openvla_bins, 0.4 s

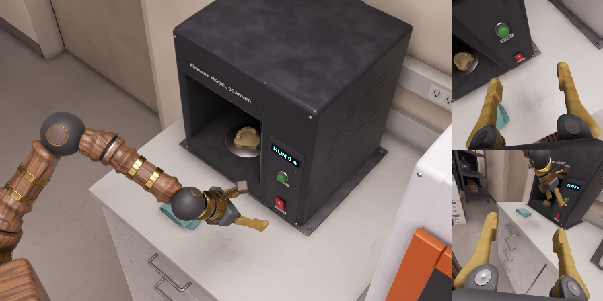R -40 407 1139, -17 -72 68, 99 -12 12, 100. L 54 139 1366, 65 12 75, 52 65 -55, 100. Camera 1334, -2 -64 -77

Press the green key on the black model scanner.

done
